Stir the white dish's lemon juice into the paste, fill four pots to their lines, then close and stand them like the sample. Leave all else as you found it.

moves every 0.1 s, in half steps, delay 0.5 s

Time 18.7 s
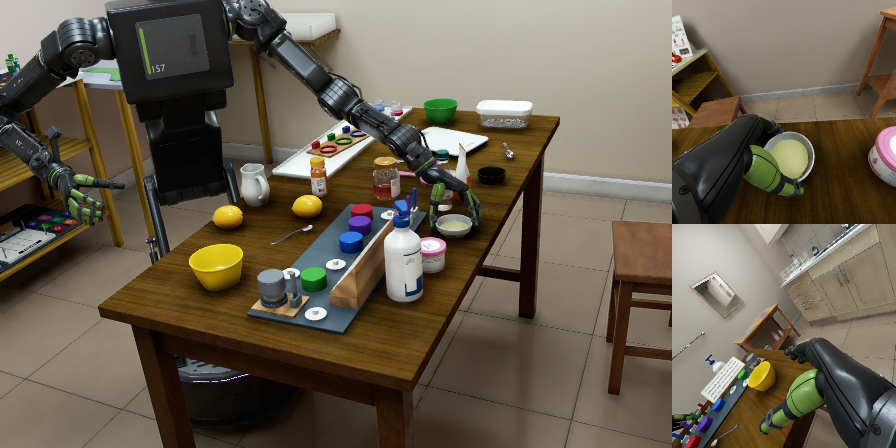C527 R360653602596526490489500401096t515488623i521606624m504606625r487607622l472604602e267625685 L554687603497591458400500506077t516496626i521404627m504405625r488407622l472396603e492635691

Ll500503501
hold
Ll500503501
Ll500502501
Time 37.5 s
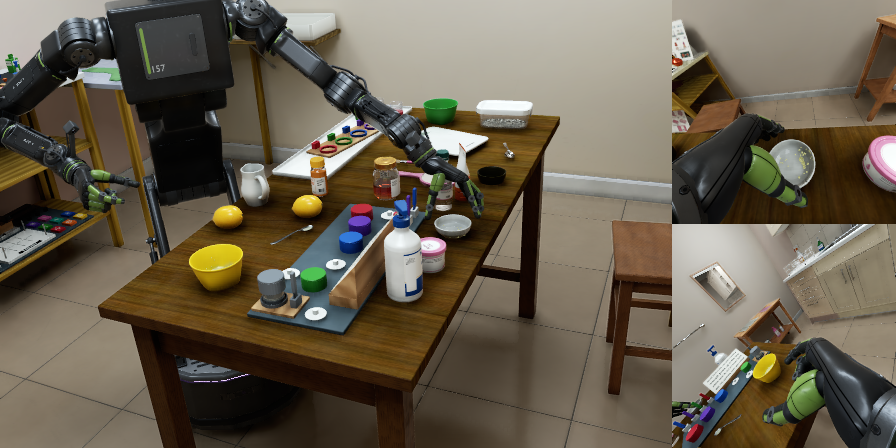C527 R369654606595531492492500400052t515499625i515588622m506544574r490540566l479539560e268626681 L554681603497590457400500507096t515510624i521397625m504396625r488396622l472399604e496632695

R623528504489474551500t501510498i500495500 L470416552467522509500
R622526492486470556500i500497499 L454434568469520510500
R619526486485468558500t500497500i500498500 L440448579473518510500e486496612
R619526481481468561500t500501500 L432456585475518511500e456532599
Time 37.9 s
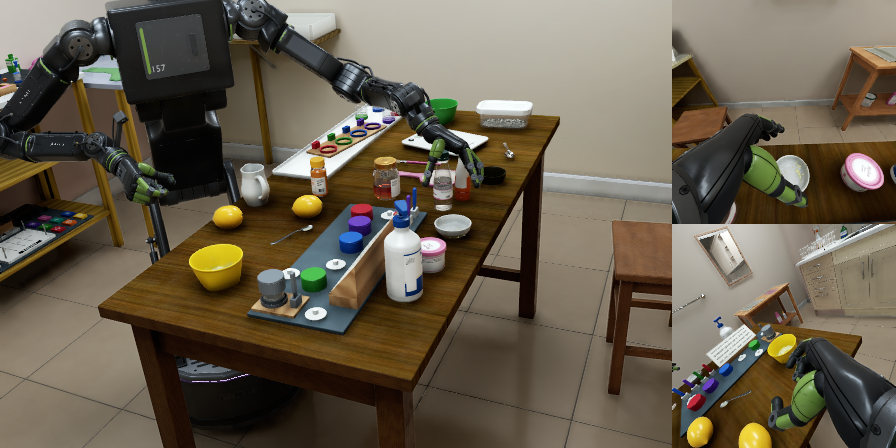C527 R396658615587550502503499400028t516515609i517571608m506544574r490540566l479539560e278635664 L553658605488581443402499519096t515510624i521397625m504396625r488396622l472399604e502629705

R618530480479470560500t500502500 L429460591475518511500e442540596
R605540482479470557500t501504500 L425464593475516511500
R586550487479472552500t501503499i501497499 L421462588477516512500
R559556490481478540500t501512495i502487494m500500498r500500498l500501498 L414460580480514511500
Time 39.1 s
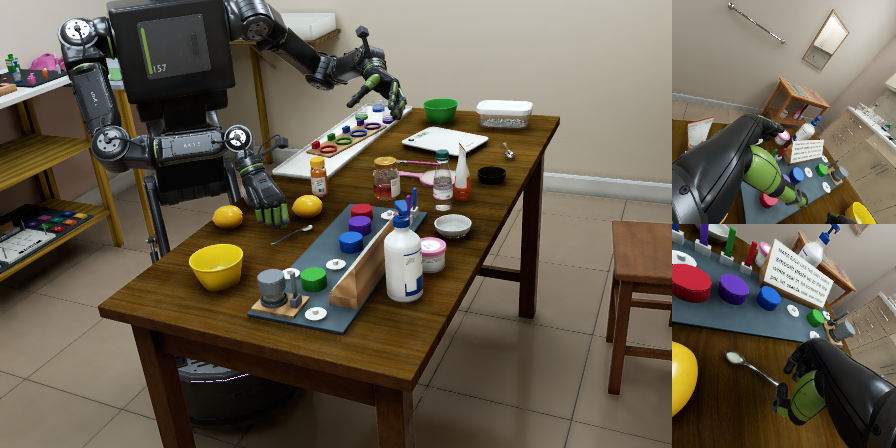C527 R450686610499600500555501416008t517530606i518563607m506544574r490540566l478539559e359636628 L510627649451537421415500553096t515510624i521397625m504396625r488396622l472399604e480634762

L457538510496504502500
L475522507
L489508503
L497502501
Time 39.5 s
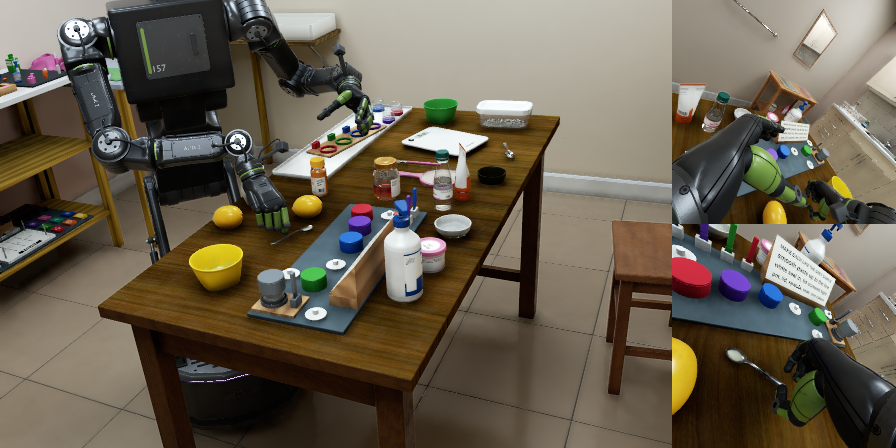C527 R450688610499600500554500416010t517529606i518565608m506544574r490540566l478539559e360636629 L491638655445529421418500557096t515510624i521397625m504396625r488396622l472399604e459640769

hold
hold
hold
hold
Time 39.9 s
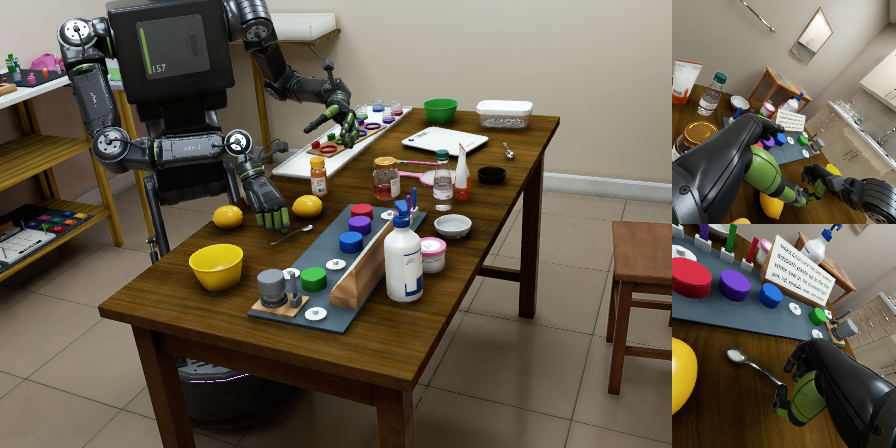C527 R450688610500600500554500416010t517529606i518565608m506544574r490540566l478539559e360636629 L483645657443526422419500559096t515510624i521397625m504396625r488396622l472399604e447642770

hold
R497498498 L497498498
hold
hold
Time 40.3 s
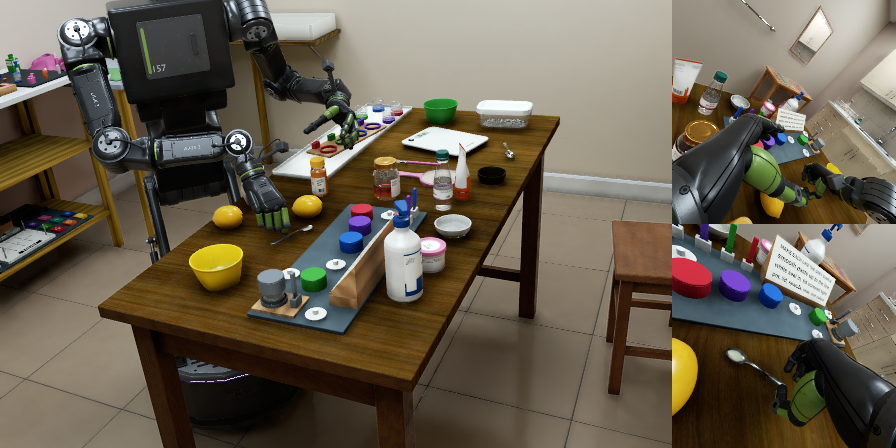C527 R450688610500600500554500416010t517529606i518565608m506544574r490540566l478539559e360636629 L483646657443526422419500559096t515510624i521397625m504396625r488396622l472399604e447642771

hold
R498500499
R498504499
R497508501500498500500
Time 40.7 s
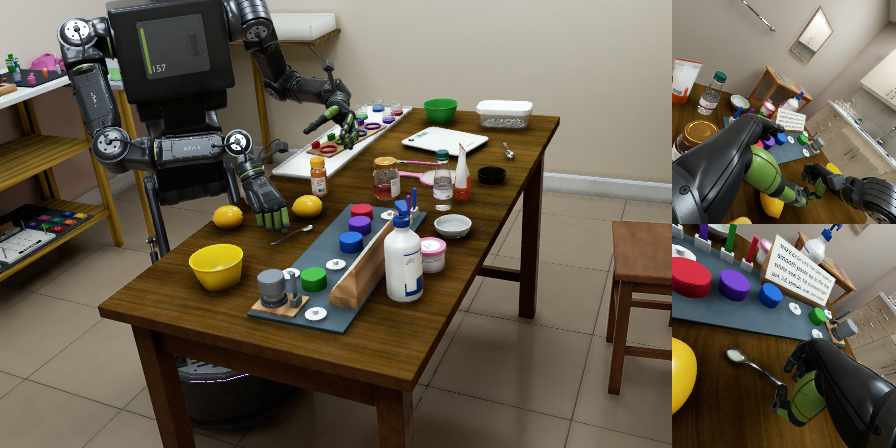C527 R450688609499600500554500416010t517529606i518565608m506544574r490540566l478539559e359636629 L483646657443526422419500559096t515510624i521397625m504396625r488396622l472399604e447642770

R497510501
R497510498500498500500
R497510498e499498497
R498510499498498499500e499498497
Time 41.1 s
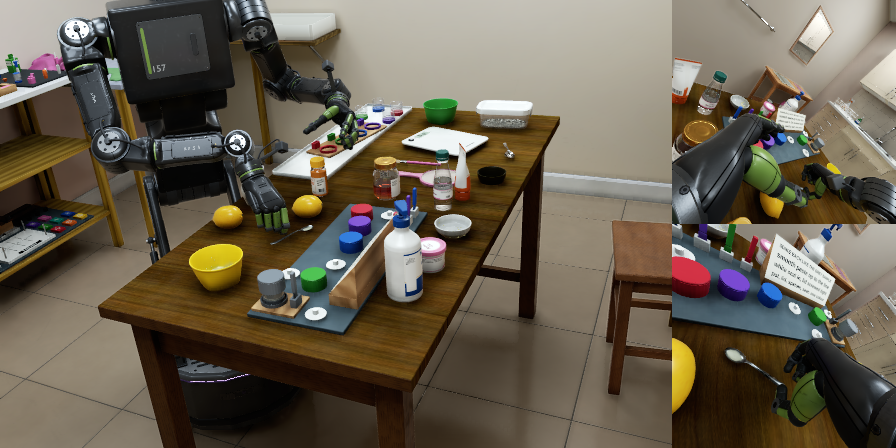C527 R450688609500600500554500416010t517529606i518565608m506544574r490540566l478539559e359636629 L483646657443526422419500559096t515510624i521397625m504396625r488396622l472399604e447642770

R498510499
R497510501
R497510501
R499510502
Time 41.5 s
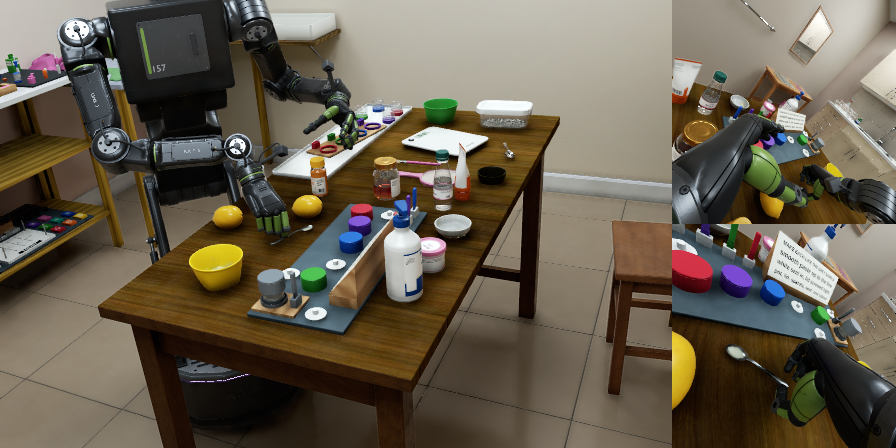C527 R450691609499600500556501417010t517529606i518565608m506544574r490540566l478539559e359637630 L483646657443526422419500559096t515510624i521397625m504396625r488396622l472399604e447642770

R500510500
R498510499
R497508501
R497498501
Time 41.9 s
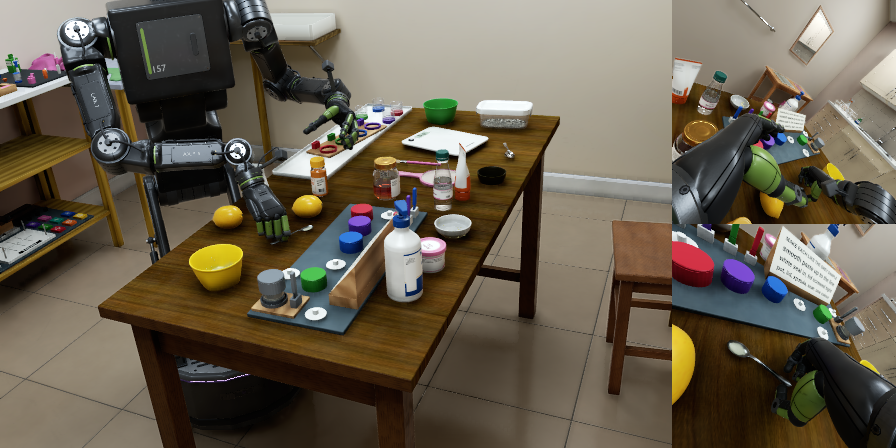C527 R449694609500600499556500417010t517529606i518565608m506544574r490540566l478539559e359637629 L483646657443526422419500559096t515510624i521397625m504396625r488396622l472399604e447642770

hold
hold
hold
hold
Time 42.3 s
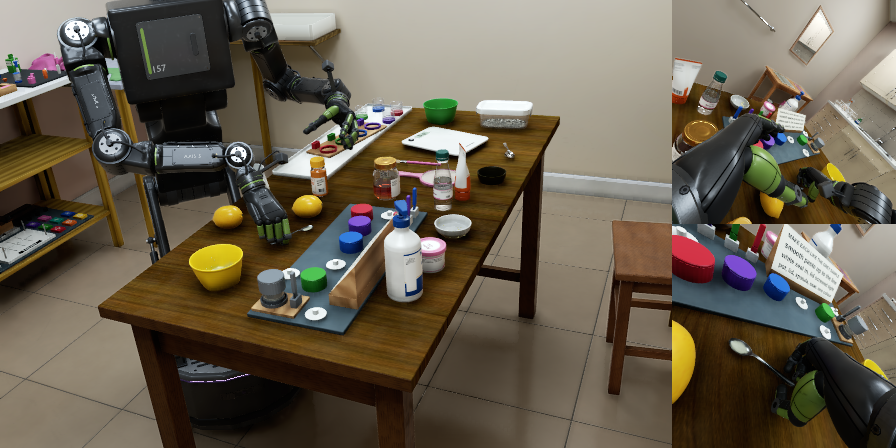C527 R450695609500600499556499417009t517529606i518564607m506544574r490540566l478539559e359638630 L483646657443526422419500559096t515510624i521397625m504396625r488396622l472399604e447642770

hold
Rt500505500i500496500
hold
Ri500495500
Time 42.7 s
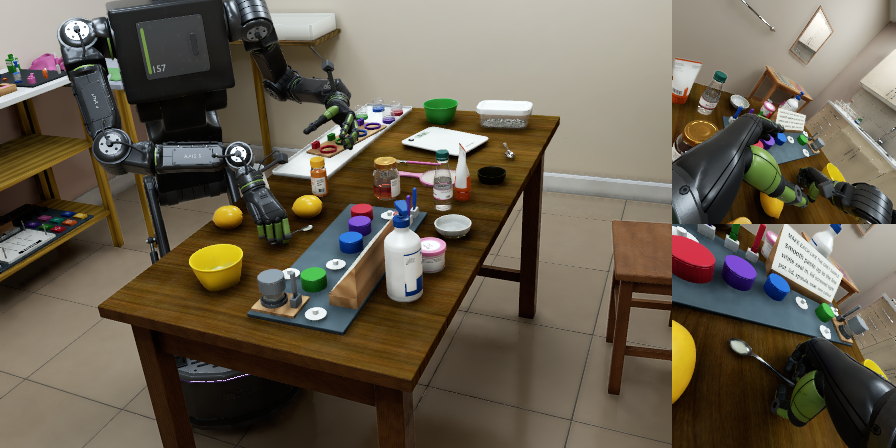C527 R450695609500600499556500417010t517529606i518564607m506544574r490540566l478539559e359638630 L483646657443526422419500559096t515510624i521397625m504396625r488396622l472399604e447642770

Rt500502500i500495500
hold
Rt500501500i500495500
Rt500502500i500495500
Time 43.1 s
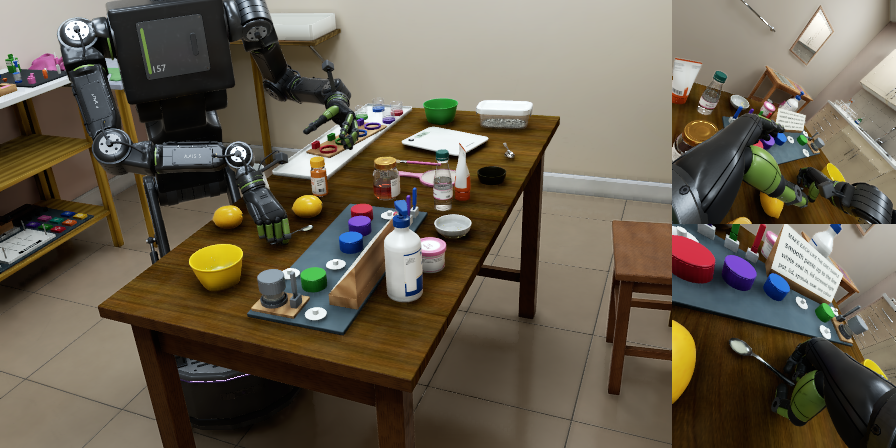C527 R450695609500600499556500417008t517530606i518564607m506544574r490540566l478539559e359638630 L483646657443526422419500559096t515510624i521397625m504396625r488396622l472399604e447642770

Rt500503500
Rt500499500i500499500
Rt501501498i501498498m500500499r500500499
Rt501502498i501497498m500500497r500500497l501501498
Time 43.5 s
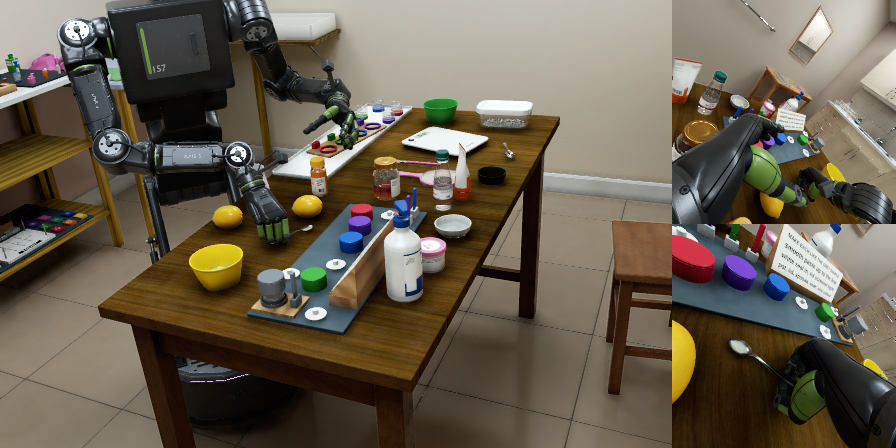C527 R450695609500600499556500417001t517535606i518558608m506543574r490540566l478539559e359638630 L483646657443526422419500559096t515510624i521397625m504396625r488396622l472399604e447642770

Rt500504498i500496498m500500497
Rm500500497r500500497l501500497
Rm500500497r500500497l500500498
Rm500500497l500500498
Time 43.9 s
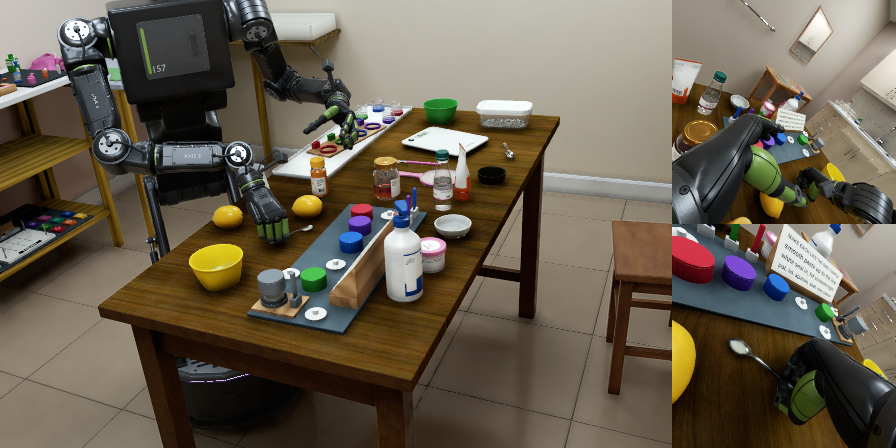C527 R450695609500600499556500417000t517535607i519555608m506543574r490540566l478539559e359638630 L483646657443526422419500559096t515510624i521397625m504396625r488396622l472399604e447642770

Rr500501498
R497494501
R497488501
R498482499
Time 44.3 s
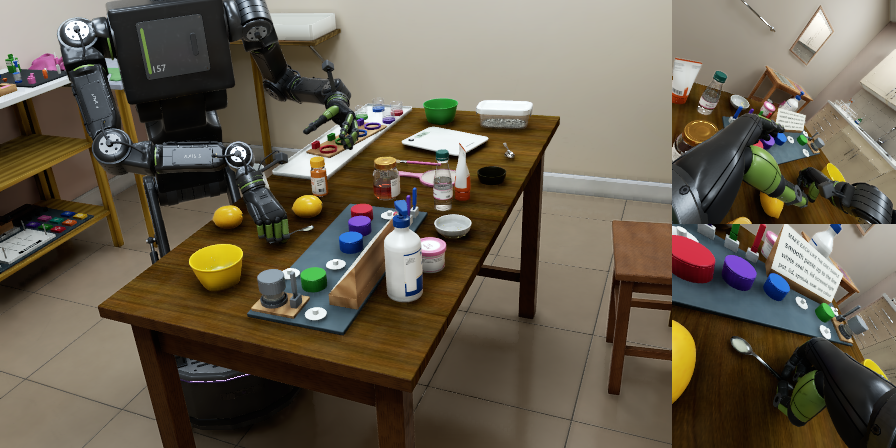C527 R450695609500600499556500417000t518535606i519554607m506544571r490540563l479539557e359638630 L483646657443526422419500559096t515510624i521397625m504396625r488396622l472399604e447642770

R498478499
R498472499
R497468498
R485462494499498502500
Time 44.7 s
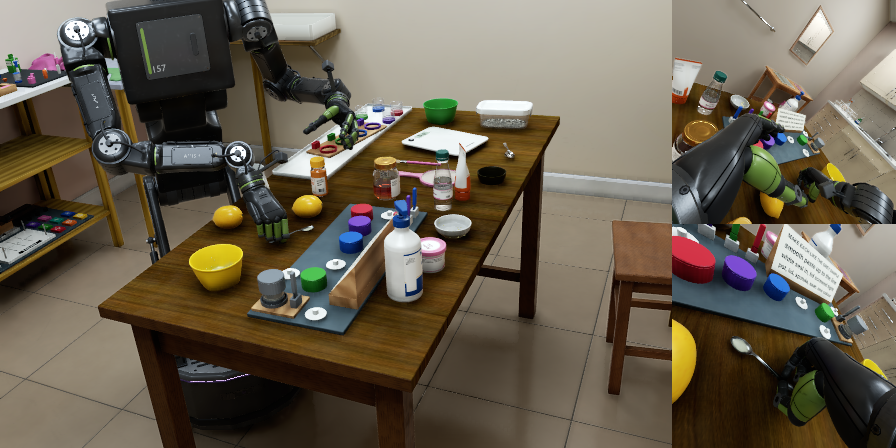C527 R449695609500600499556500417000t518535606i519554607m506544568r490541560l479539555e359638630 L483646657443526422419500559096t515510624i521397625m504396625r488396622l472399604e447642770

R470454487497498505500
R451442476494496510500
R437432468492494514500e460466458
R427428458487492518500e455458453
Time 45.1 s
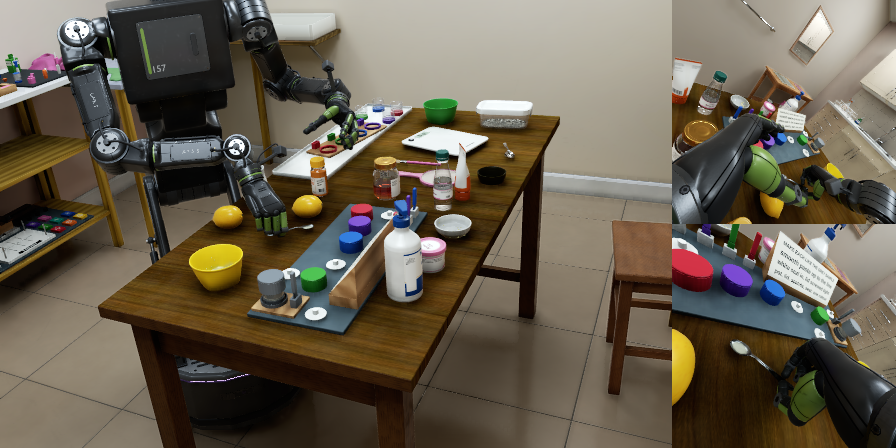C527 R449690609500600499556500417000t518535606i519554608m506544568r490541560l479539555e358637629 L483646657443526422419500559096t515510624i521397625m504396625r488396622l472399604e447642770

R423428449483488522500e456452456
R427432439478486529500e464448458
R435436428472484532500e474442462
R447442421468482535500
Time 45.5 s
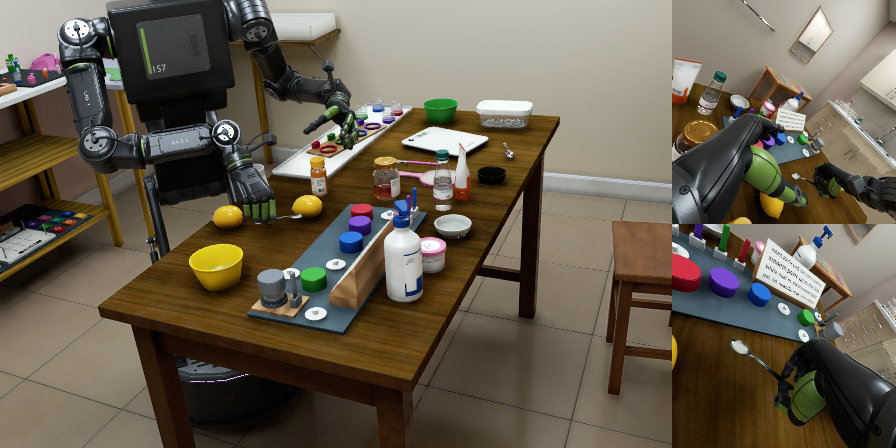C527 R443681606496600497558500418000t518536606i519554608m506544568r490541560l479539555e354634625 L483646657443526422419500559096t515510624i521397625m504396625r488396622l472399604e447642770

R455444414465482537500
R465454406459480539500
R476468405455478538500
R486482413457478535500
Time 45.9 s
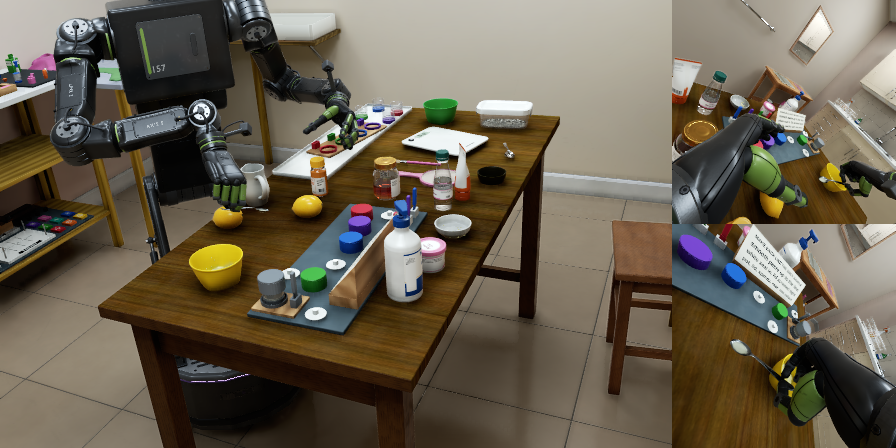C527 R425664593478596480565499424000t518536606i519554608m506544568r490541560l479539555e344624615 L483646657443526422419500559096t515510624i521397625m504396625r488396622l472399604e447642770

R492496430465482528500
R495504453476488518500e506490497
R498508476485492510500
R497504489493496505500
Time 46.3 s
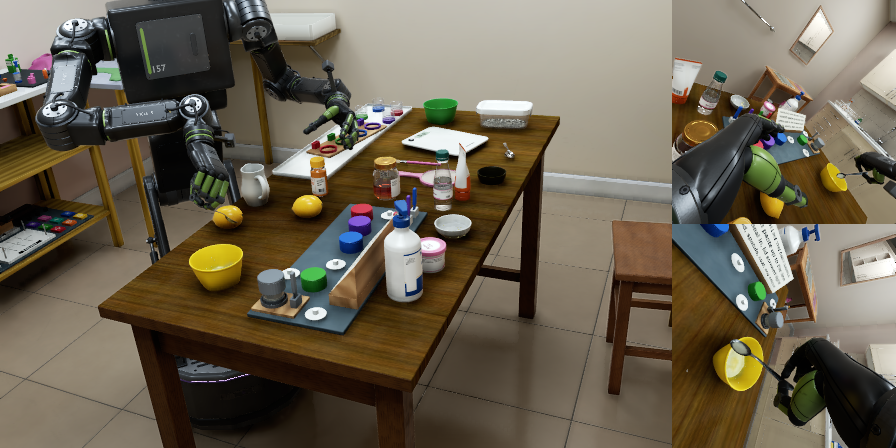C527 R416653572459577451576499435000t518536606i519554608m506544568r490541560l479539555e342612609 L483646657443526422419500559096t515510624i521397625m504396625r488396622l472399604e447642770

hold
hold
hold
hold
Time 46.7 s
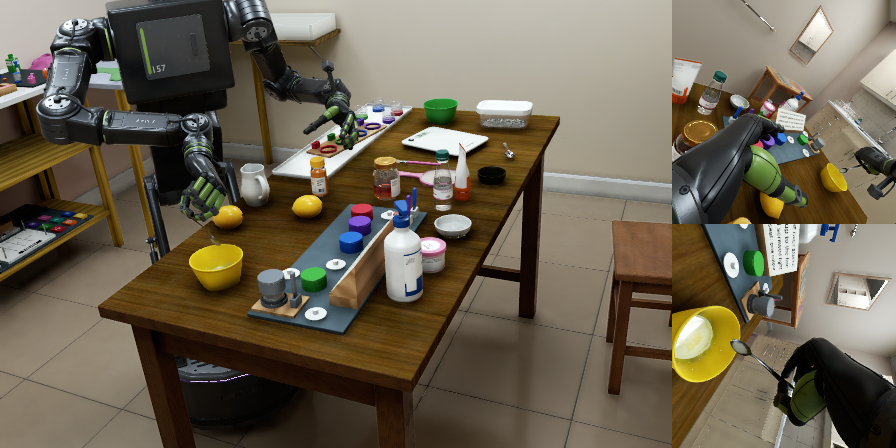C527 R415651559453556432582500443000t518536606i519554608m506544568r490541560l479539555e343608607 L483646657443526422419500559096t515510624i521397625m504396625r488396622l472399604e447642770

R496510500
R495524501
R494536503
R494540503
